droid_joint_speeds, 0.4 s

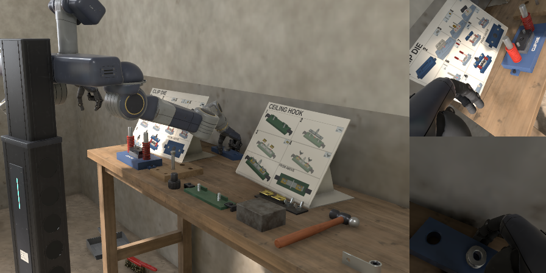R joints 11 72 -73 42 41 -56 64, 739 -102 18, 8 22 -97, 93 -37 -1, 50, tips 15 15 124, 24 80 125, 7 80 125, -10 41 56, -21 41 51. L joints 85 76 -54 87 102 -100 -46, 403 421 200, 0 0 -100, -64 77 0, 46, tips 15 -16 124, 24 -77 125, 6 -77 125, -10 -40 66, -21 -39 60. Torso joints 523. Base. Camera -814 -1274 526, 75 63 -22, 64 -77 0

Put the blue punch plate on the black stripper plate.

[0.24, -0.03, -0.09, 0.22, 0.02, 0.00, 0.02, 0.63, 0.000, 0.000, 0.000, 0.000, 0.000, 0.000, 0.000, 0.000, 0.000, -0.002, 0.004, -0.003, 0.000, 0.000, 0.000, 0.00, 0.00, 0.00, 0.00, 0.00, 0.00, 0.01, 0.52, 0.000, 0.000, 0.000, 0.000, 0.000, 0.000, 0.000, 0.000, 0.000, 0.000, 0.000, 0.000, 0.000, 0.000, 0.000, 0.000, 0.000, 0.000, 0.002]
